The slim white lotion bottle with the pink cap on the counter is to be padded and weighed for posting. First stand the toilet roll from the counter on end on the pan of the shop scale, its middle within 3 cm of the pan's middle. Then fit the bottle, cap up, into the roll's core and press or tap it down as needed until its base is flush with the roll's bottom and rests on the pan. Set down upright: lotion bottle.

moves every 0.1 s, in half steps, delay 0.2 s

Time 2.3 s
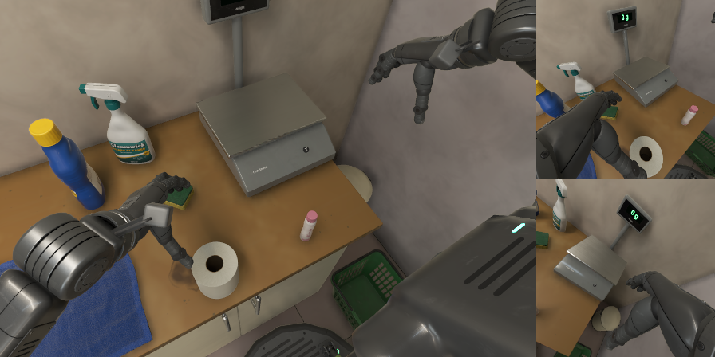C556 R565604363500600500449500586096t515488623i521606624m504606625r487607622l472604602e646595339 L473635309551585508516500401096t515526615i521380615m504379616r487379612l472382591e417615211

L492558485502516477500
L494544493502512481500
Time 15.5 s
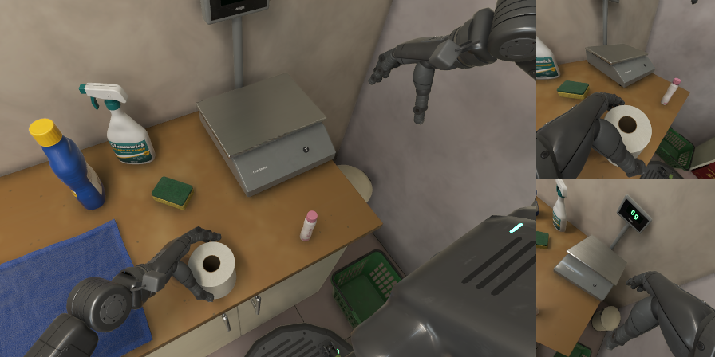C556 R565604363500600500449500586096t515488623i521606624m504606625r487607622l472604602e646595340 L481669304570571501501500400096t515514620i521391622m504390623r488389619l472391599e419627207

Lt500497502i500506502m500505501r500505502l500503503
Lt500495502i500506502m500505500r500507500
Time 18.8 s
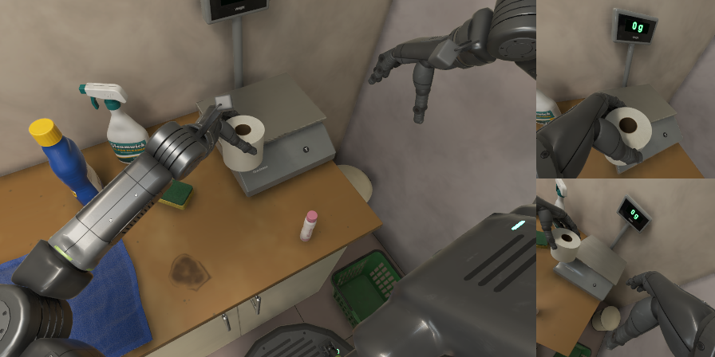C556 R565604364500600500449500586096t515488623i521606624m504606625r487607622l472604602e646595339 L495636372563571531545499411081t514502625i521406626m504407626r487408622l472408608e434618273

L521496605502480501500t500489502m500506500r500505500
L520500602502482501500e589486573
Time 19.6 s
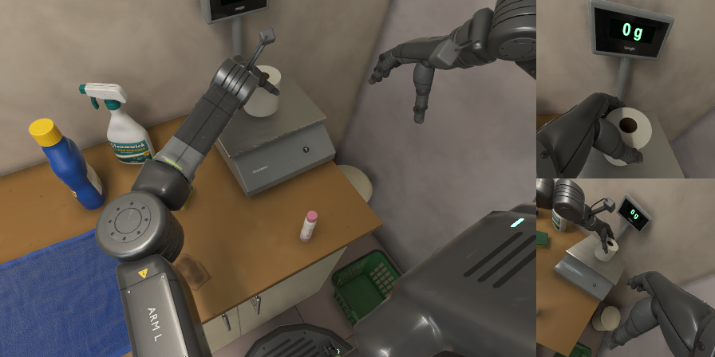C556 R565605364500600500449500586096t515488623i521606624m504606625r487607622l472604602e646595340 L504637412555571545564499423081t514503625i522406626m504407626r487408622l473408608e466612297

Lt501489501i499506500r501505500
hold
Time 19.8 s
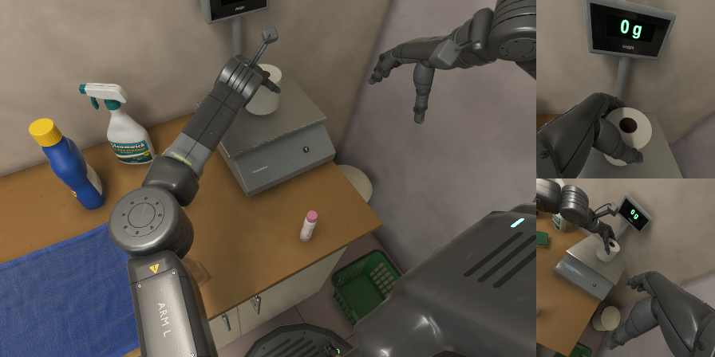C556 R565604364500600500449500586096t515488623i521606624m504606625r487607622l472604602e646595340 L504638413554571545565499424081t514503625i522406626m503407626r487408622l473408608e467613298

hold
hold
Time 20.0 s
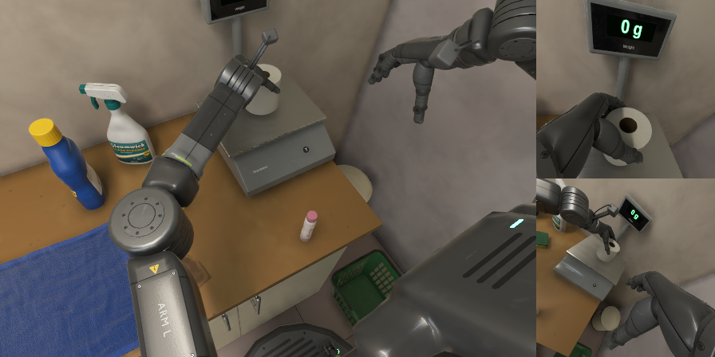C556 R565604364500600500449500586096t515488623i521606624m504606625r487607622l472604602e646595340 L504638413554571546565500424080t515502625i521407626m503407626r487409622l473408608e466613298

L498496495
hold
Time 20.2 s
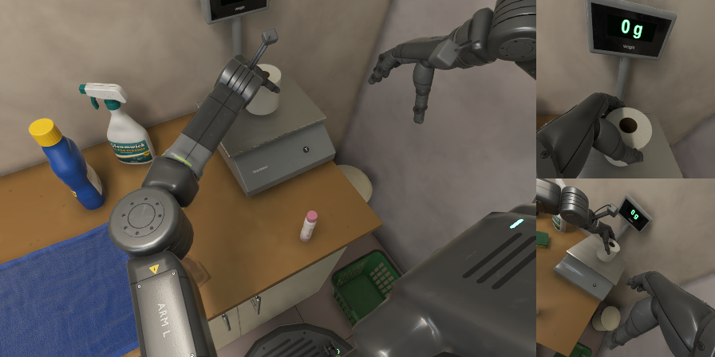C556 R565604364500600500449500586096t515488623i521606624m504606625r487607622l472604602e646595340 L504638413554571546565500424080t516502625i521407626m503408626r487409622l473408608e466613298

Lt498489502m501505500r500505500
L500496496
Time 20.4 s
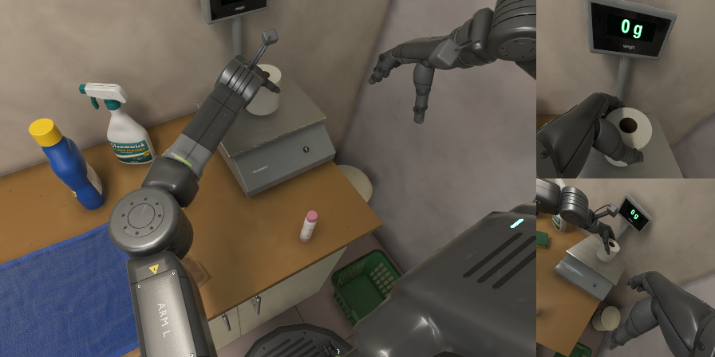C556 R565604364500600500449500586096t515488623i521606624m504606625r487607622l472604602e646595340 L504638413554571546565500424080t516502625i521407626m503408626r487409622l473408608e466613298

hold
hold
L497510496502500501500
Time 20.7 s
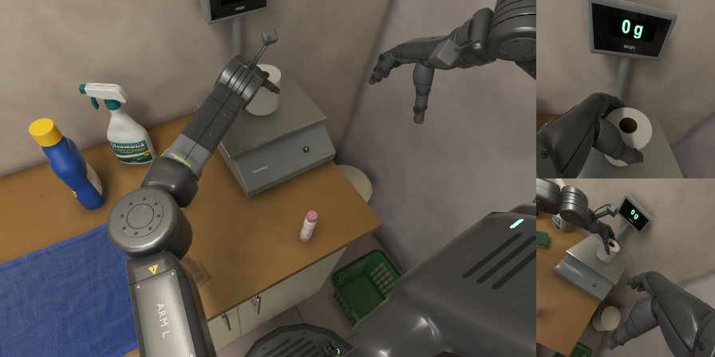C556 R565604364500600500449500586096t515488623i521606624m504606625r487607622l472604602e646595340 L504638413554571546565500424081t515503625i521407626m504408626r487409622l473408608e466613297

L497520496504500502500
L497524496504500502500
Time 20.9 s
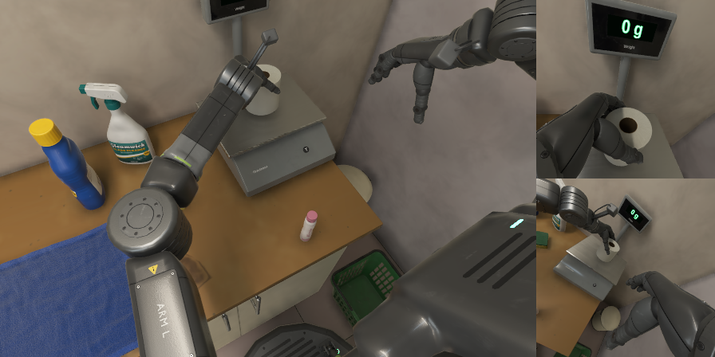C556 R565604364500600500449500586096t515488623i521606624m504606625r487607622l472604602e646595340 L504639413554571546565500424081t515503625i521407626m504408626r487409622l473408608e466613297

L497518496504500500500
L497514496
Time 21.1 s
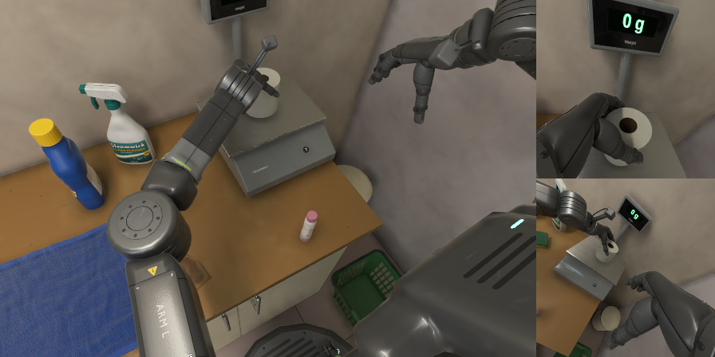C556 R565604364500600500449500586096t515488623i521606624m504606625r487607622l472604602e646595340 L503642413553570547565502424081t515503625i521407626m504408626r487409622l473408608e465615297

L500510496
L500504496
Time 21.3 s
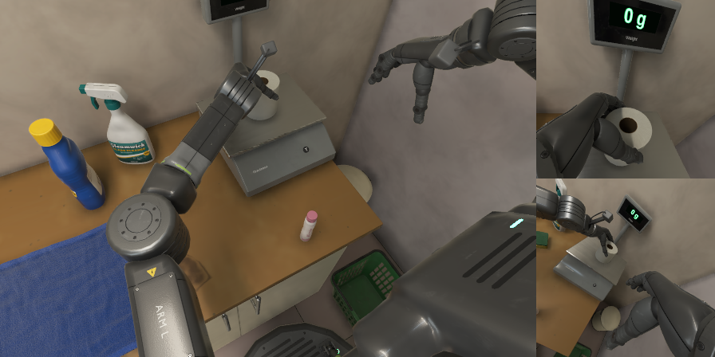C556 R565604364500600500449500586096t515488623i521606624m504606625r487607622l472604602e646595340 L503644413553570548565502424081t515503625i521407626m504408626r487409622l473408608e465616297

hold
hold
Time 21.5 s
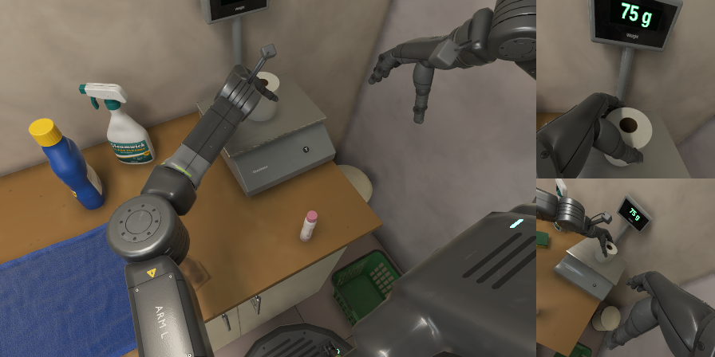C556 R565604364500600500449500586096t515488623i521606624m504606625r487607622l472604602e646595340 L503644413553570548565502424081t515503625i521407626m504408626r487409622l473408608e465617297

hold
Rt500505501i500495501m500494500r500495500l500496502 Lt499494501i500502500m500502500r500502500
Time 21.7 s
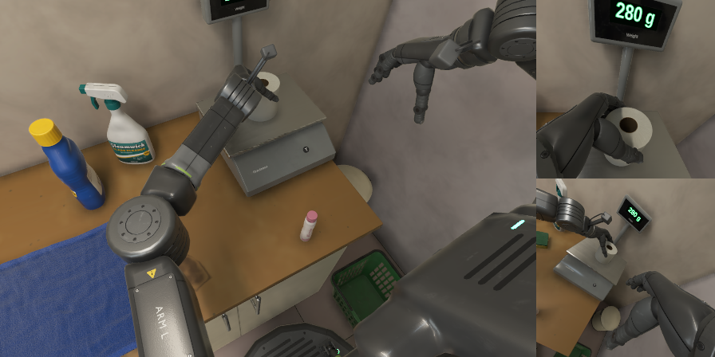C556 R565604364500600500449500586096t515488623i521606624m504606625r487607622l472604602e646595340 L503644413553570548565503424081t515503625i521407626m504408626r487409622l473408608e464617297

Rt500511501i500489501m500489500r500489500l500492504 Lt500499500i499500500m499500500r500499500
Rt500511501i500488501m500488500r500488500 Lt500501500i500499500m500499500l500499500
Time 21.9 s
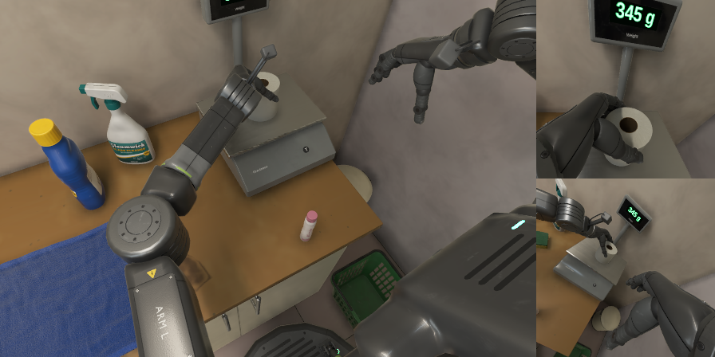C556 R565604364500600500449500586096t515489623i521604625m504605625r487605622l472603603e646595340 L503644413553570548565503424081t515503625i521407626m504408626r487409622l473408608e465617297

Rt500512500i500488500m500488500r500488500l500495502 Lt500501500i500498500m500498500r500498500l500498499
Rt500512500i500489500m500488500r500488500l501494503 Lt500501500i500498500m500498500r500498500l500497499
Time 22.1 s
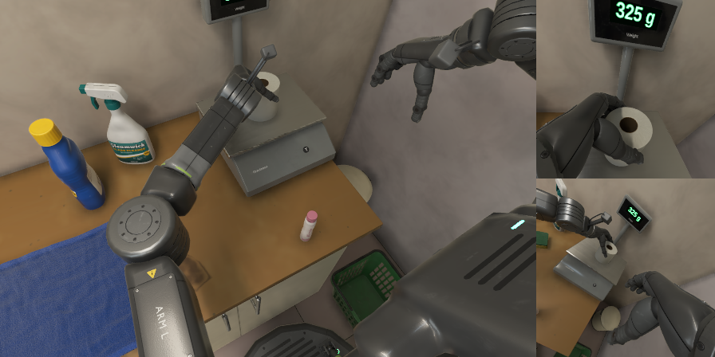C556 R565604364500600500449500586083t515498624i521595626m504596625r488596622l472598606e646595340 L503644413553570548565503424084t516505625i521405626m503406626r487408622l472408608e465617297

Rt500512500i500489500m500488500r500488500l501490503 Lt500501500i500498500m500497500r500497500
Rt500506500i500498500m500499500r500494500l500490502 Lt499508497i500492499m500487499r500491500l499490495
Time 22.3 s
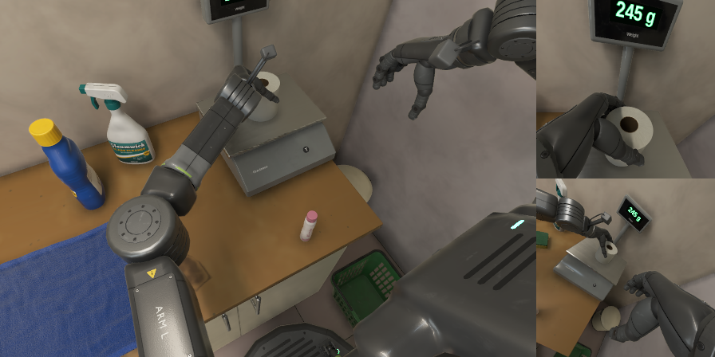C556 R565604364500600500449500586068t515505624i521588626m504589625r488589622l472595607e646595340 L503645413553570548565502424088t516507624i521403626m504405626r487407622l473408608e464617297

Rt501520498i500491499m500495499r500495500l500491501 Lt499513494i500486496m500486498r500483498l499486492
Rt500502500i500496500m500496500l500496500 Li500488495l499487492
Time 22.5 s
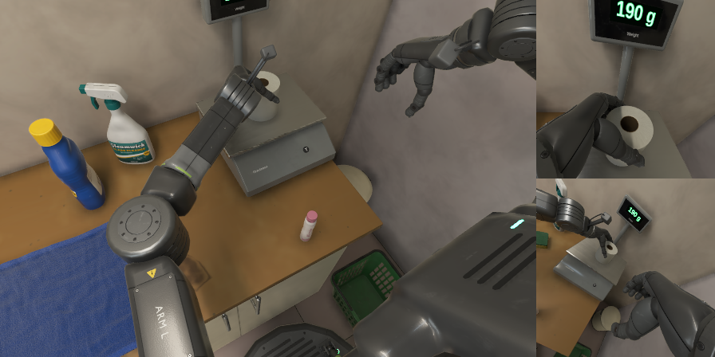C556 R565604364500600500449500586057t515511624i521583626m504583625r488583622l473587609e646595340 L503645413553570548565502424095t515509624i521400625m504400626r487403622l472404607e464617297

Rt500509499i500493499l500498500 Lt500504498i500496498l499491495
Rt499494500i500501500l500499500 Lt500498501l499494496
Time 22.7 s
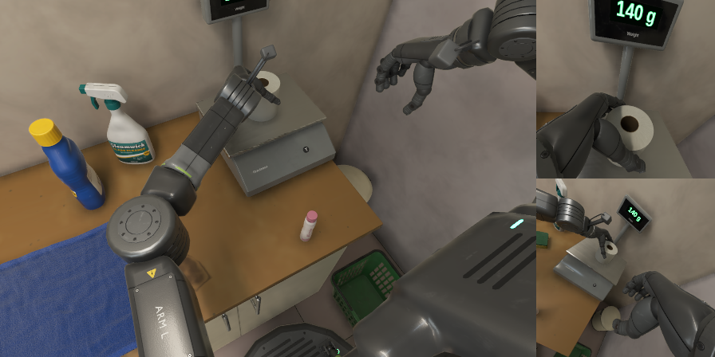C556 R565604364500600500449500586045t516520624i521578625m504581625r488581622l473583609e646595340 L503645413553570548565502424096t515518620i521392623m504391624r487391620l472397603e464617297

Rt500496500 Li500498499
Lt500498501i500495497m500500499l500500499
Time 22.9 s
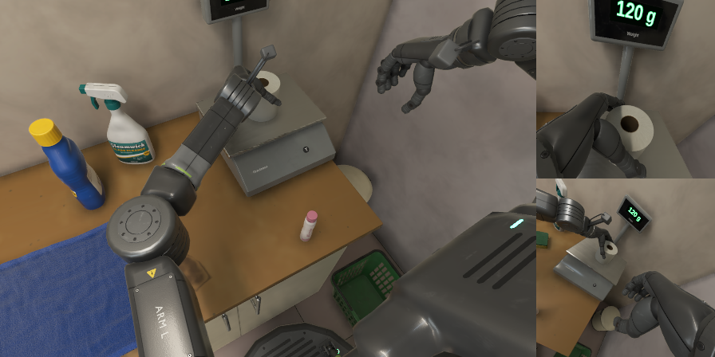C556 R565604364500600500449500586044t515520624i521577625m504580625r488580622l473582609e646595340 L503645413553570548565502424096t515518620i521393624m504390624r487389620l472392600e464617297

Li500497498
hold
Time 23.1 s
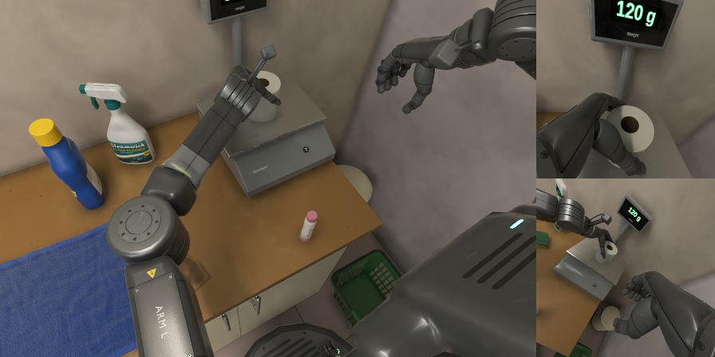C556 R565604364500600500449500586049t515515624i521579625m504580625r488580622l472582609e646595340 L503645413553570548565502424096t515516621i521394624m504390624r487389620l471392599e464617297

hold
R494502493500496500500 Li500496498l501501501
R489512486500490500500 Li500494497l500500501
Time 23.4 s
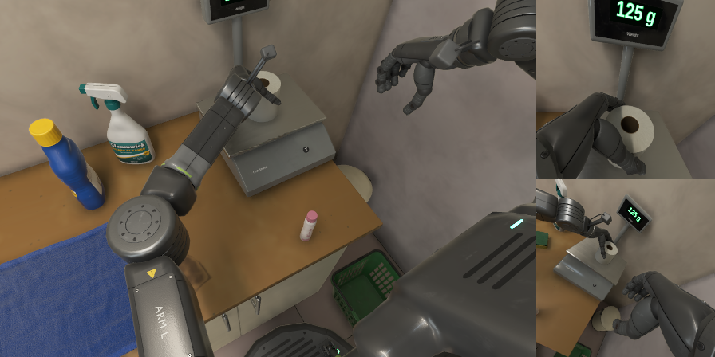C556 R565604364500600500449500586050t515515624i521579625m504580625r488580622l472582609e646595340 L503645413553570548565502424096t515516621i521394624m504390623r487389620l472392599e464617297

R479524474500482500500 Li500496497
R470536466500474500500
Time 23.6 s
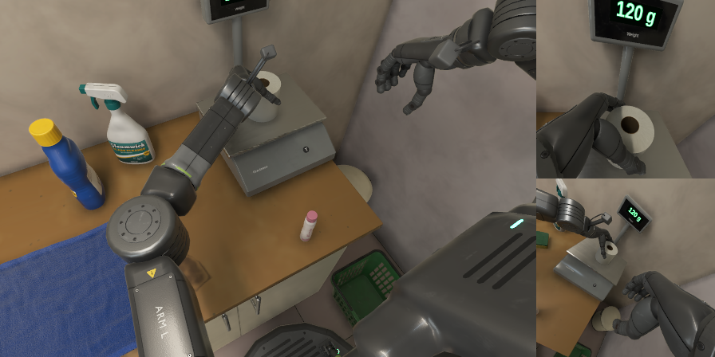C556 R564605363500600500447500585050t515515624i521579625m504580625r488580622l472582609e646595340 L503645413553570548565502424096t515516621i521394624m504390623r487389620l472393600e464617297

R463544458500468500500 L499490497
R456550453500464500500 L499474497
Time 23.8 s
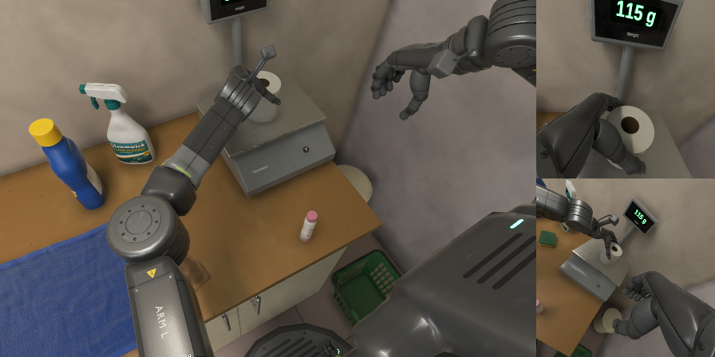C556 R562608360500600500441500581050t515515624i521579625m504580625r488580622l472582609e646596340 L503645413553570548565502424096t515516621i521394624m504390623r487389620l472392600e464617297

R453552449500462500500 L499454497
R452550448500460500500 L499438497e507462503
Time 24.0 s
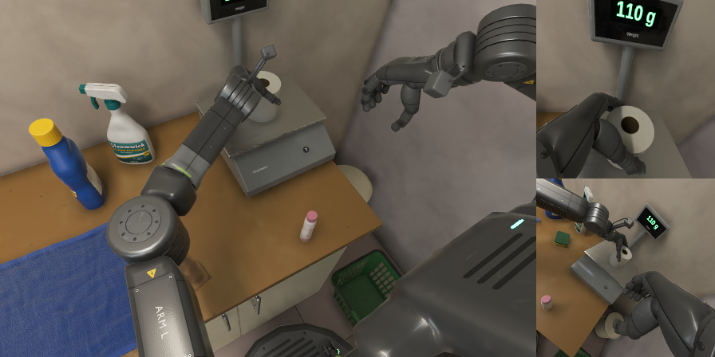C556 R558614356500600500432500573050t515515624i521579625m504580625r488580622l472582609e646598341 L503644413553570548565502424096t515516621i521394624m504390623r487389620l472392600e465616297

R453550449500460500500 L499434493
R453550449500462500500 L493444486
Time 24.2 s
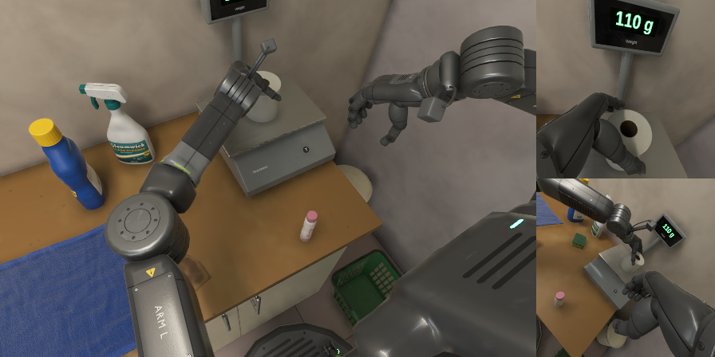C556 R553619351500600500422501562050t515515624i521579625m504580625r488580622l472582609e645599342 L503638413553570548565502424096t515516621i521394624m504390623r487389620l472392600e465612297

R453552449499462502500 L482462469e467474482
R453552451499462502500e479508517 L464472445e436476463
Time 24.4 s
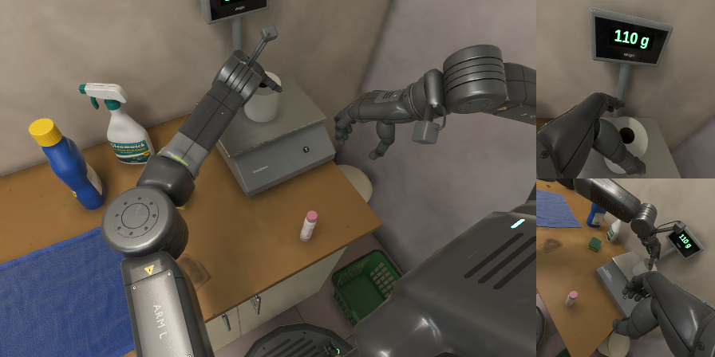C556 R548625346501600500414501550050t515515624i521579625m504580625r488580622l472582609e642600344 L503632412553570548565502424096t515516621i521394624m504390623r487389620l472392600e464609296

R456554453500462500500e478506518 L450482423
R458558453502462501500 L445486412
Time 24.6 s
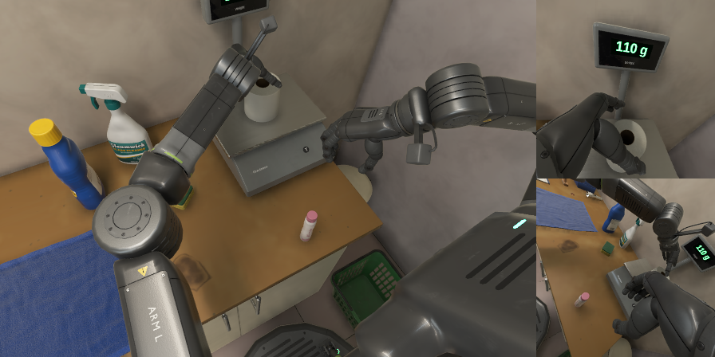C556 R543631341500600499407500538050t515515624i521579625m504580625r488580622l472582609e640601346 L501628409553570548565503424096t515516621i521394624m504390623r487389620l472392600e458606293

R463560458500464500500 L444494409
R472556467500466500500 L445498410
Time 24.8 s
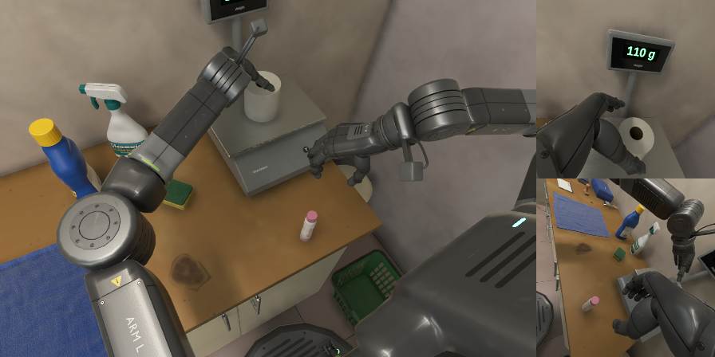C556 R538637336501600500403501524050t515515624i521579625m504580625r488580622l472582609e636602348 L495627400553570548566503424096t515516621i521394624m504390623r487389620l472392600e448606286

R482548478499472502500 L447502415e433502431
R492534489499482502500 L454502425
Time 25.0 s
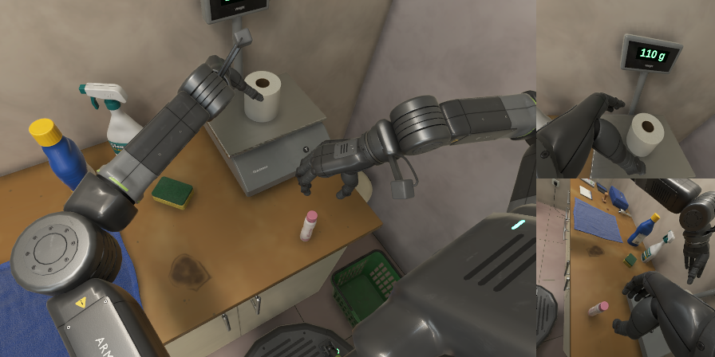C556 R534643332501600500401501511050t515515624i521579625m504580625r488580622l472582609e633604351 L489626391553570549566503425096t515516621i521394624m504390623r487389620l472392600e439607278

R498518495500490500500 L464500441
R499506497 L476500458
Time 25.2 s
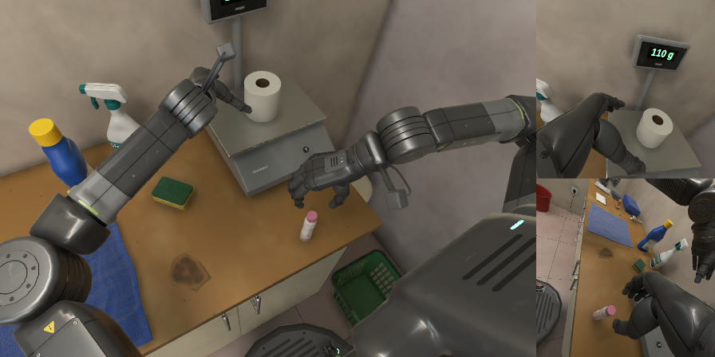C556 R533648330500600500400500502050t515515624i521579625m504580625r488580622l472582609e632606351 L483627383553570549566503425096t515516621i521394624m504390623r487389620l472392600e433607271

L487500476
hold
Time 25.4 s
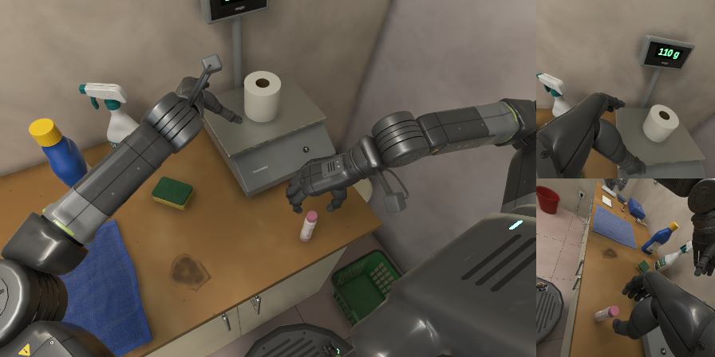C556 R533650330500600500400500499050t515515624i521579625m504580625r488580622l472582609e632607351 L480627377553569548565503424096t515516621i521394624m504390623r487389620l472392600e430607267

L499498497
hold
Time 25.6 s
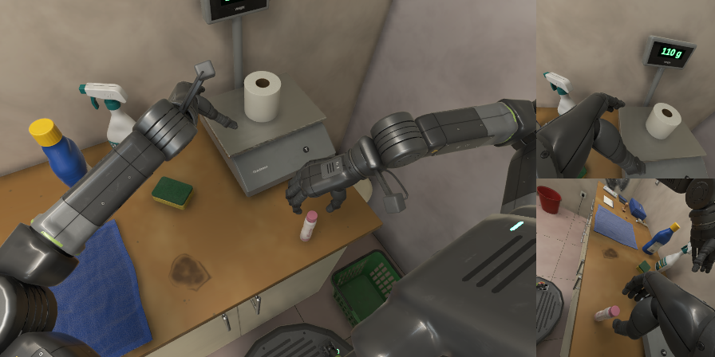C556 R533650330500600500400500499050t515515624i521579625m504580625r488580622l472582609e632607351 L479627375553570548565502424096t515516621i521394624m504390623r487389620l472392600e429608266

hold
hold
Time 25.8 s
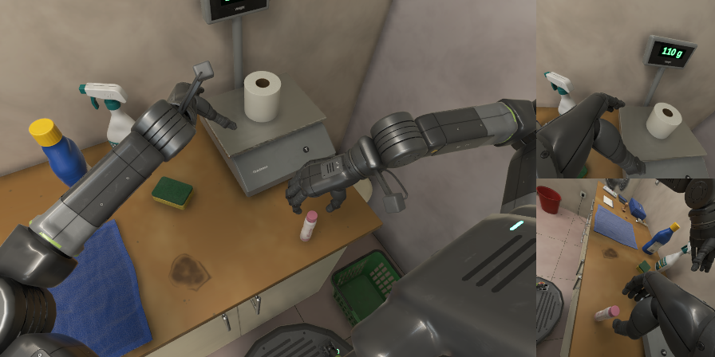C556 R533650330500600500400500499050t515515624i521579625m504580625r488580622l472582609e632607351 L479627375553570548565502424096t515516621i521394624m504390623r487389620l472392600e429608266

hold
R500496496
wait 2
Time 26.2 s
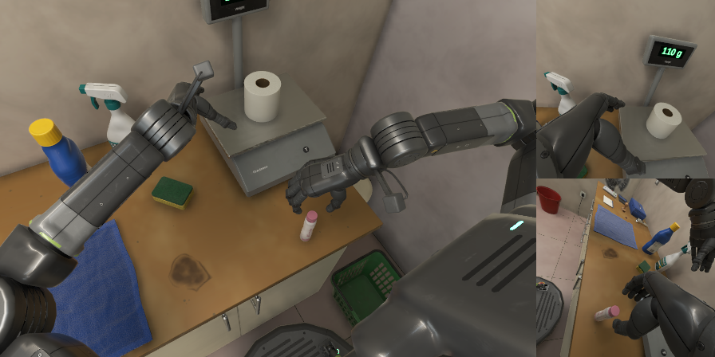C556 R533650330500600500400500499050t515515624i521579625m504580625r488580622l472582609e632607351 L479627375553570548565502424096t515516621i521394624m504390623r487389620l472392600e429607266

hold
R499506497t500505500i500495500m500495500r500495500l500495500
R499516497
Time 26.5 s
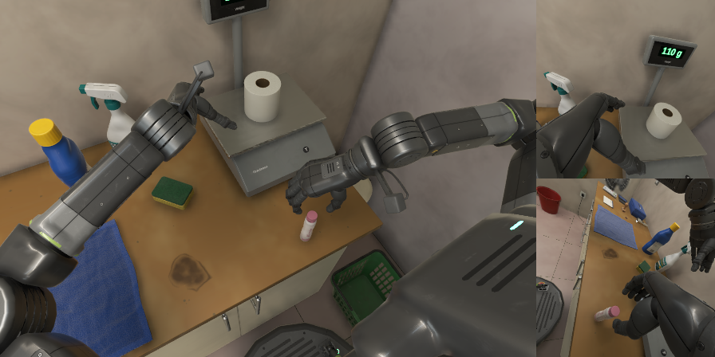C556 R533650330500600500400500499050t515515624i521579625m504580625r488580622l472582609e632607351 L479627375553570548565502424096t515516621i521394624m504390623r487389620l472392600e429607266

R501524498t500505500i500495500m500495500r500495500l500495500
R501524498501500503500t500504500i500496500m500495500r500495500l500495500
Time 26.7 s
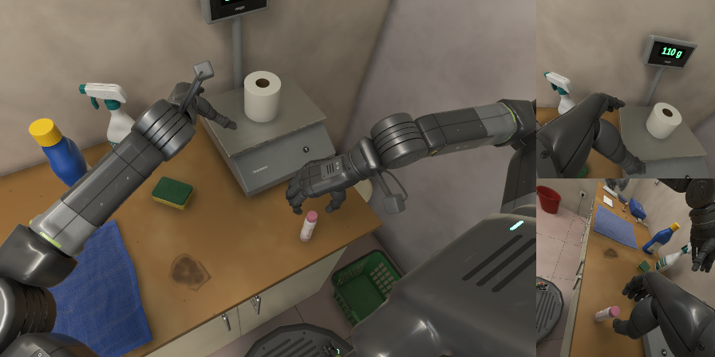C556 R532652330500600500400500499043t515518624i521575625m504576625r488576622l472578609e632607352 L479627375553570548565502424096t515516621i521394624m504390623r487389620l472392600e429607266

R501524498i500496500
R501524498t500499500i500501500m500499500
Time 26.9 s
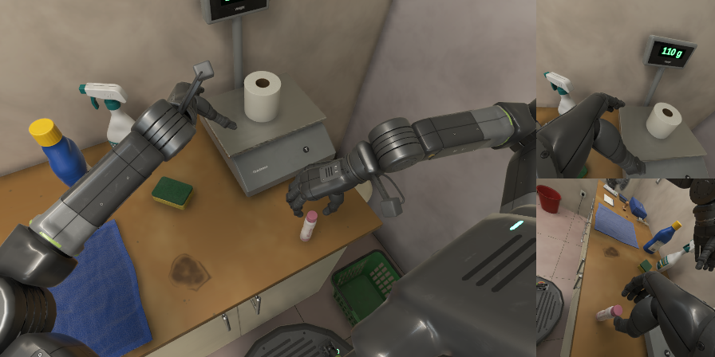C556 R533655330500600500400500499038t515520624i521573625m504573625r488574622l472576609e632609351 L479627375553570548565502424096t515516621i521394624m504390623r487389620l472392600e429607266

R501522498t500507499i500496499m500498499r500499500
R501518498t500501500i500499500m500499500
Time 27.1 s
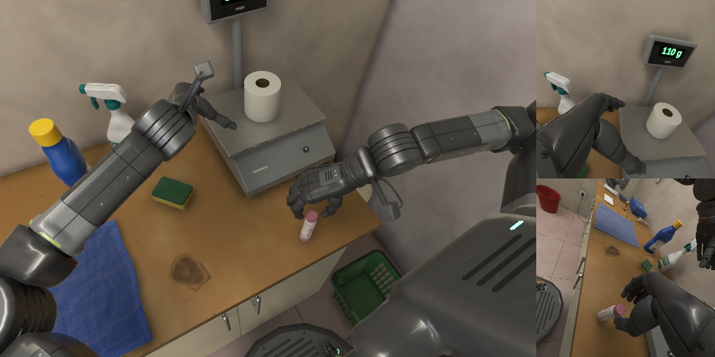C556 R533657330499600500400499499035t515521624i521571625m504571625r488572622l472573609e633610351 L479627375553570548565502424096t515516621i521394624m504390623r487389620l472392600e429607266

R501510498t500504500i500498500m500498500
Rt501511498i500494499m500496499
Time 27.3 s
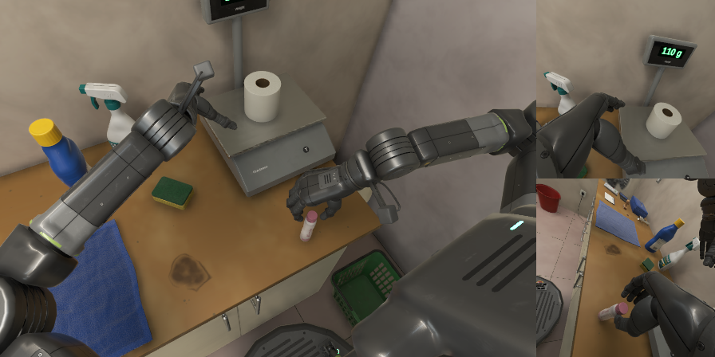C556 R533660330499600500400499499031t515524624i521570625m504570625r488571622l472573609e633611351 L479627375553570548565502424096t515516621i521394624m504390623r487389620l472392600e429607266

Rt500499500i500501500m500501500
Ri500502501
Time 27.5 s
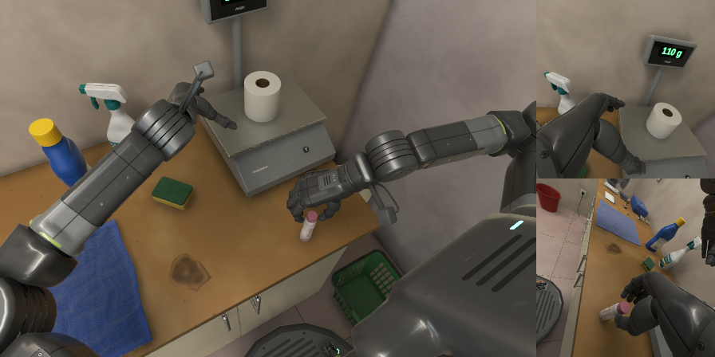C556 R533660330499600500400499499027t516527624i521568625m504569625r488571622l472573609e633612351 L479627375553570548565502424096t515516621i521394624m504390623r487389620l472392600e429607266

Rm500502501
hold
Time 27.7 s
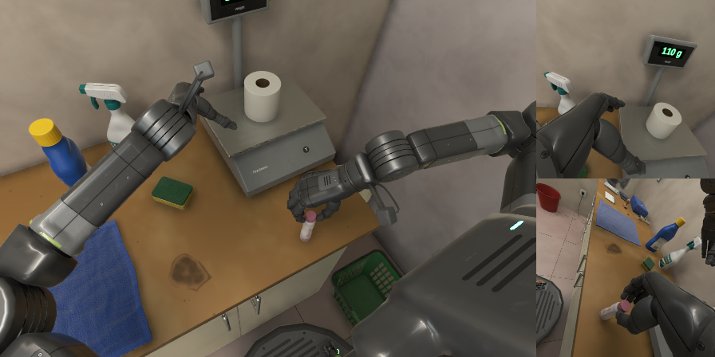C556 R533660330499600500400499499029t515526624i521570625m504570625r488571622l472573609e633612351 L479627375553570548565502424096t515516621i521394624m504390623r487389620l472392600e429607266

hold
hold
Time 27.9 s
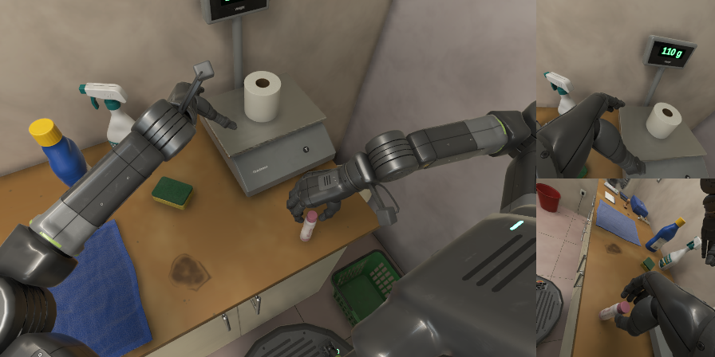C556 R533660330499600500400499499032t515523624i521571626m504570625r488571622l472573609e633612351 L479627375553570548565502424096t515516621i521394624m504390623r487389620l472392600e429607266

hold
Ri500498500m500499500r500499500l500499500
